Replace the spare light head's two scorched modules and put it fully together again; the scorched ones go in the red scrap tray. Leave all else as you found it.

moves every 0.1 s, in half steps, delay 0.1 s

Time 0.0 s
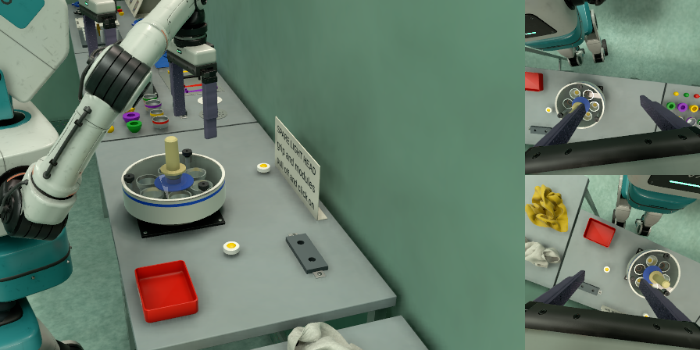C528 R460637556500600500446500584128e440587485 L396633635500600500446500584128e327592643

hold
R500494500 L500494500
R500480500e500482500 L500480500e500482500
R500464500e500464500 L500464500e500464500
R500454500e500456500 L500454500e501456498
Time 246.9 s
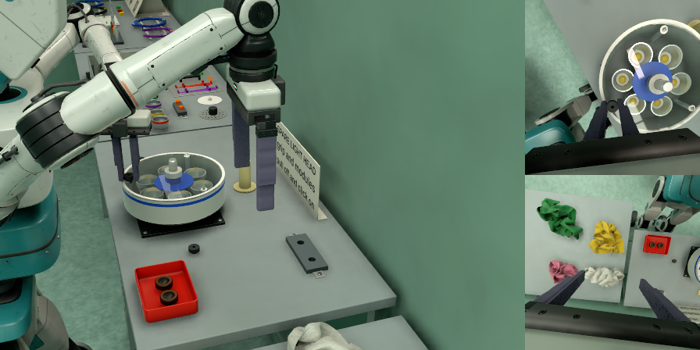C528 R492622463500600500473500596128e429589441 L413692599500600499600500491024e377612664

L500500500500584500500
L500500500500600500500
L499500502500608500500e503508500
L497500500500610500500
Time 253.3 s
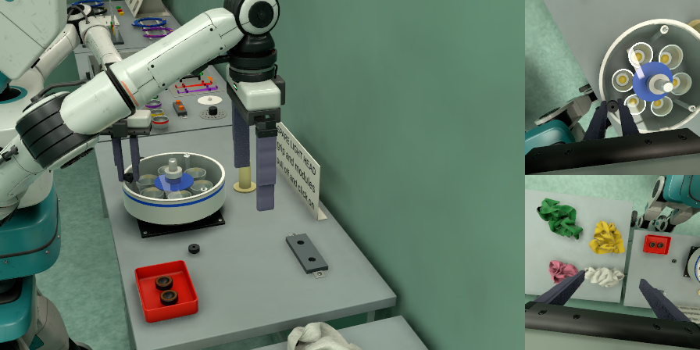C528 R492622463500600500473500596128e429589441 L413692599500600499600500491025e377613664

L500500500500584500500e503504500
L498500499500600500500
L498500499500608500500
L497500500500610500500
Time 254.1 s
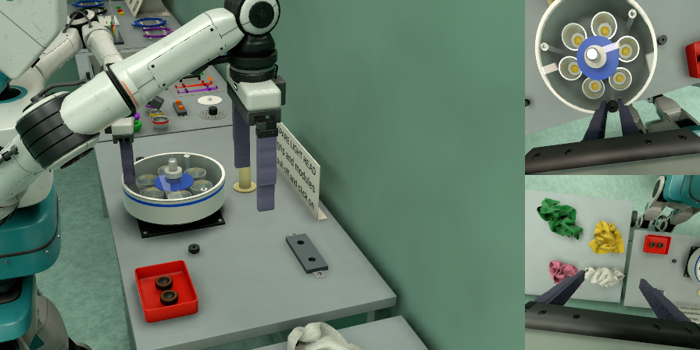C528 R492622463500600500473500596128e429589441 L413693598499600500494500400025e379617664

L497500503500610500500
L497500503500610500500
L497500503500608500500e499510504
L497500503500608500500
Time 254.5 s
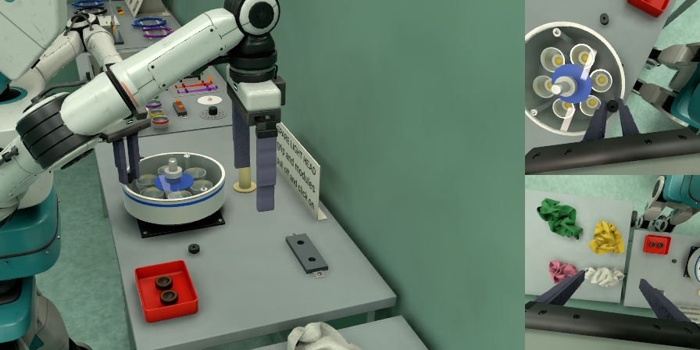C528 R492622463500600500473500596128e429589441 L413693598500600500422500438025e379619665

L497500503500610500500e497506503
L499500504500610500500
L499500504500610500500
L499500504500610500500e497508503
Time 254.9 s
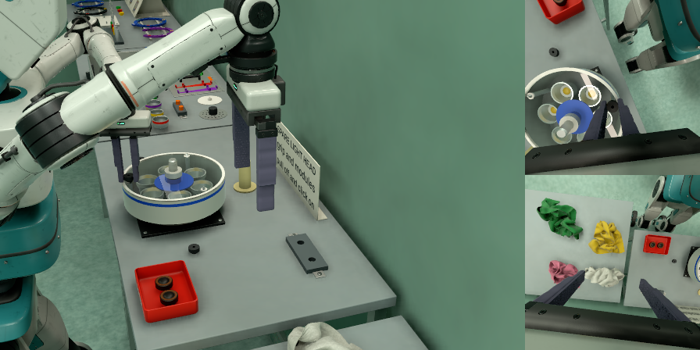C528 R492622463500600500473500596128e429589441 L413693598500600500401500516025e379621665

L499500504500608500500
L501500506500608500500
L502500504500610500500e497506503
L502500504501610498500
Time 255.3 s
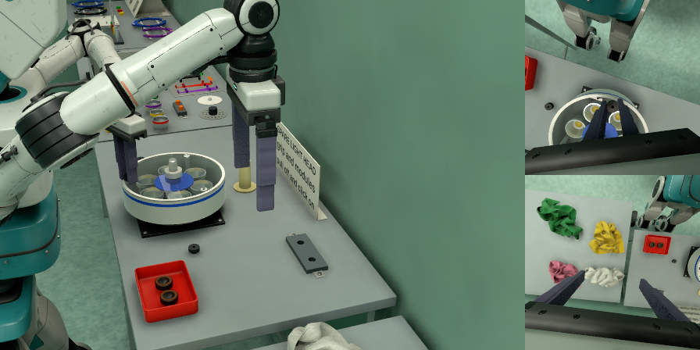C528 R492622463500600500473500596128e429589441 L413693598500600500446500584025e379623666

L502500504501608498500
L502500504500608500500e497506503
L502500501498610499500
L502500501498606499500
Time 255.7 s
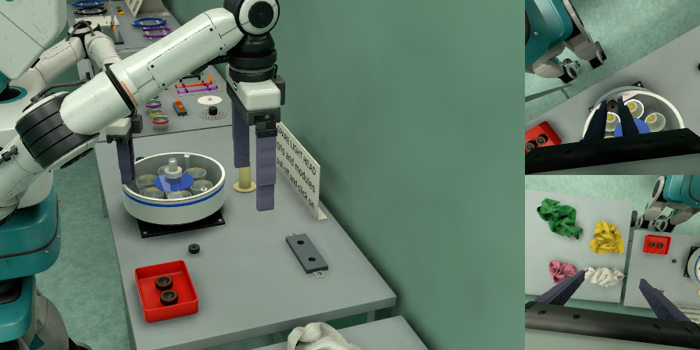C528 R492622463500600500473500596128e429589441 L413693598500600500526500597025e379624666

L502500501500590500500
L502500501500564500510e499500502
L502500501498512499500
L502500501500458500500
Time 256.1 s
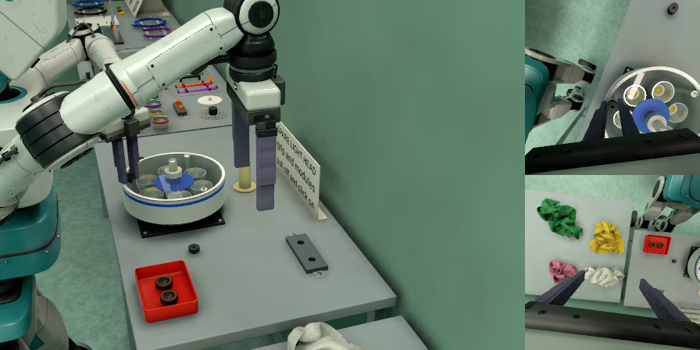C528 R492622463500600500473500596128e429589441 L413693598500600500564500577025e379625666

L502500501500420500500
L500500500500398500500e497490500
L498500499500390500500
L498500499500392500500
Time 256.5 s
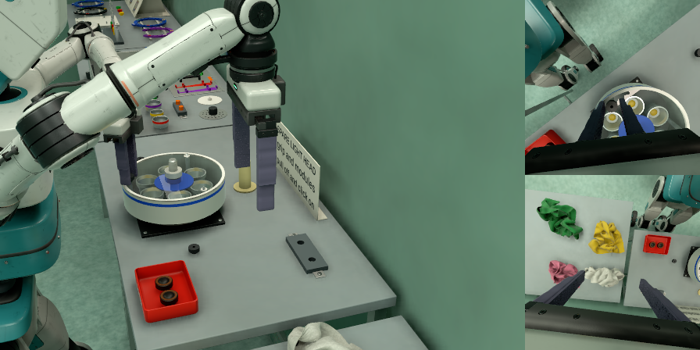C528 R492622463500600500473500596128e429589441 L413693599500600500499500600035e379624666

L500500500500392500500e499494502
L500500500498390499500
L500500500498390499500e496488499
L500500500500392500500
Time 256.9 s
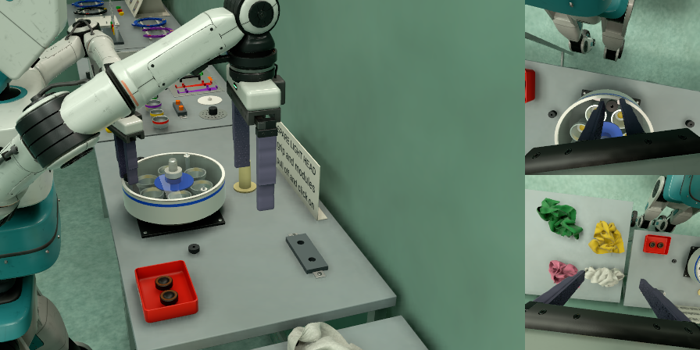C528 R492622463500600500473500596128e429589441 L413693599501600500425500566035e379622666

L500500500500392500500
L500500500500390500500e498490499
L500500500500390500500
L500500500500390500500
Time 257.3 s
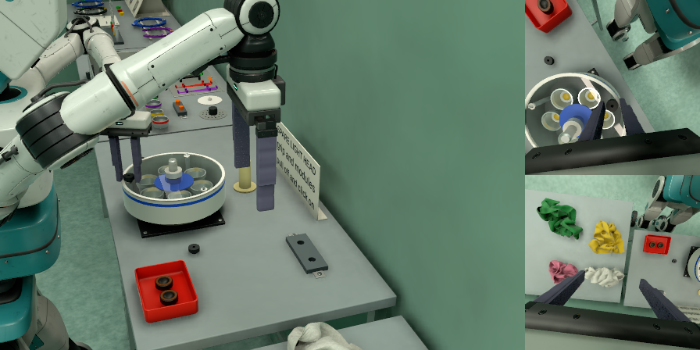C528 R492622463500600500473500596128e429589441 L413693599500600501401500489035e379620665

L500500500498392499500e496490499
L500500500498392499500
L500500500500390500500
L500500500500390500500
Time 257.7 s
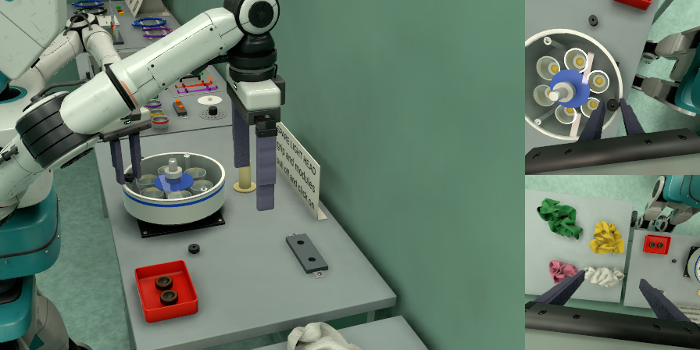C528 R492622463500600500473500596128e429589441 L413693599500600500441500419035e379618665

L500500500500392500500e497486497
L500500500500392500500
L501498498500390500500
L500500500500390500500
